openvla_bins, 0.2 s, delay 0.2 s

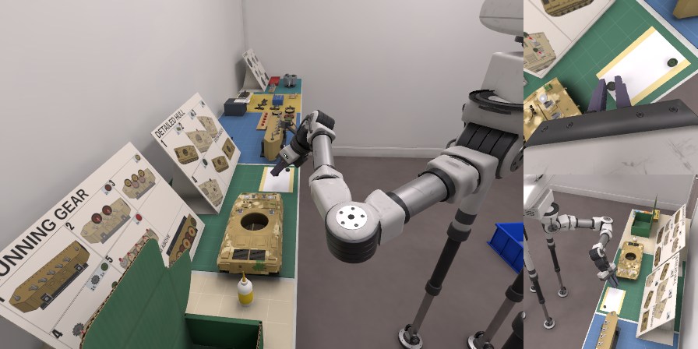R 49 -12 930, -51 57 65, 57 -34 75, 16. Camera 528, -4 -86 -50

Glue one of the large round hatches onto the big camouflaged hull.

130 132 106 124 108 113 0
